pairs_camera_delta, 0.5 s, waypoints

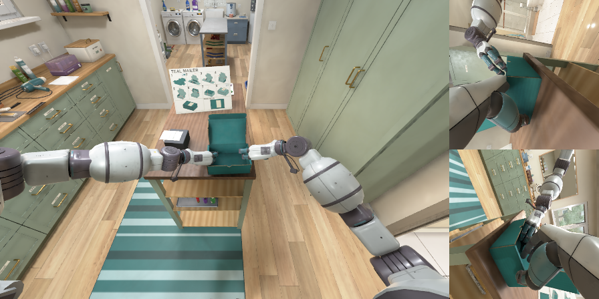R 128 23 817, -22 5 97, -98 3 -22, 30, tips 22 33 153, 30 84 154, 6 84 154. L -90 38 882, 12 -10 99, -99 1 12, 4, tips 20 -49 152, 29 -73 154, 6 -74 154. Base. Head 0 47. Camera 1546, 0 -68 -73

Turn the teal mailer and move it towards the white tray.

R: position x=-3 y=+5 z=+68 rotation rx=+0.6 ry=+0.4 rz=-0.1 grip=-7 thumb thumb_x=+0 thumb_y=+5 thumb_z=-1 index index_x=+0 index_y=-5 index_z=-1 middle middle_x=+0 middle_y=-4 middle_z=-1 | L: position x=+1 y=+8 z=+9 rotation rx=+2.7 ry=+0.3 rz=+0.8 grip=-4 thumb thumb_x=+4 thumb_y=-23 thumb_z=-9 index index_x=+0 index_y=+15 index_z=-6 middle middle_x=+0 middle_y=+6 middle_z=-3 | base forward=+0 left=+0 turn_left=+0.0
